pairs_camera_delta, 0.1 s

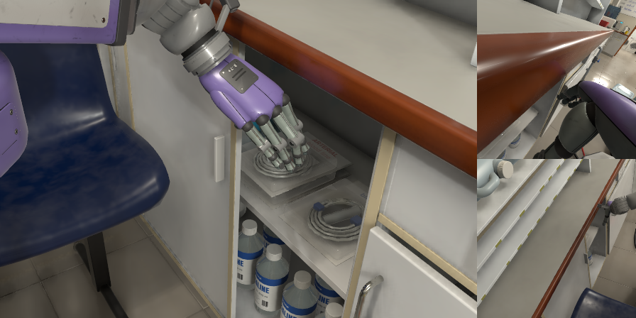R 44 -32 718, 21 63 75, 74 40 -54, 93, tips 15 -10 122, 21 103 119, 4 105 123, -13 105 119, -28 101 98. Camera 1123, 3 -82 -57

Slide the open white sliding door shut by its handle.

position x=-1 y=-1 z=+1
